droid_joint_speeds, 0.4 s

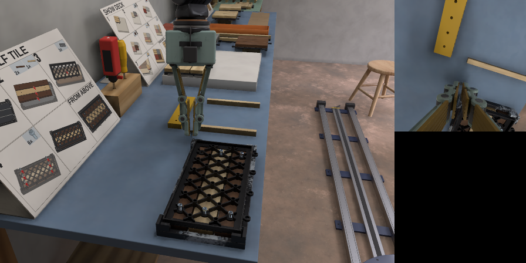R joints 6 53 109 32 25 44, 747 -2 11, -4 23 -97, -99 -17 0, 8. Torso joints 228. Camera 563 777 452, 18 -85 -50, -98 -21 -1

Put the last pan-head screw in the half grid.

[-0.23, -0.04, 0.10, -1.17, -0.30, 1.32, 1.00, 0.000]
